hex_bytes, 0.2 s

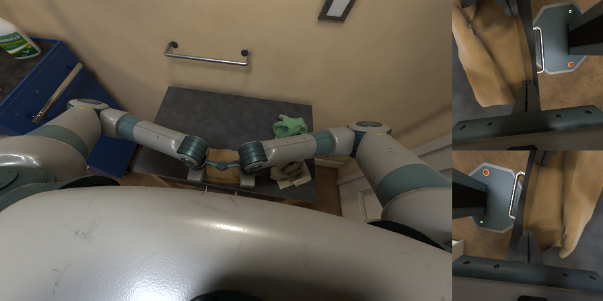R 73 697 181, -1 100 0, 7 0 100, 2. L -96 697 198, 0 100 -1, -15 -1 -99, 2. Base. Camera 1470, 0 91 41, 100 0 0

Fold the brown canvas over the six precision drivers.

7FD8287188047F288DFA28027AF72780680282AFBE800800800
